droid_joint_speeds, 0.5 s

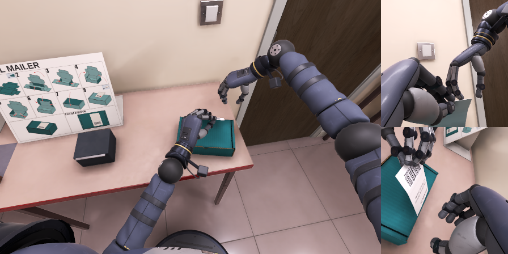R joints 64 18 -56 56 89 -78 -64, 624 -71 156, 0 0 -100, -2 100 0, 32, tips 15 23 125, 21 70 125, 4 71 125, -13 71 121, -28 73 109. L joints -11 -3 -21 106 153 -3 -131, 515 -4 165, 73 -57 -39, -57 -18 -80, 0, tips 15 -38 125, 22 -49 125, 4 -51 125, -13 -56 121, -28 -49 109. Torso joints 811. Base. Head 9 54. Camera 122 11 662, 58 9 -81, 15 -99 0

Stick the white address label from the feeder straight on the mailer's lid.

[-0.02, 0.01, -0.01, 0.05, -0.01, 0.02, 0.06, 0.67, 0.000, 0.000, 0.000, 0.000, 0.000, 0.000, 0.000, 0.000, 0.000, 0.000, 0.000, 0.000, 0.000, 0.000, 0.000, -0.08, -0.03, 0.05, -0.11, -0.04, -0.20, -0.02, 1.00, 0.000, 0.000, 0.000, 0.000, 0.000, 0.000, 0.000, 0.000, 0.000, 0.000, 0.000, 0.000, 0.000, 0.000, 0.000, 0.000, 0.000, 0.000, 0.000, 0.00, 0.00]
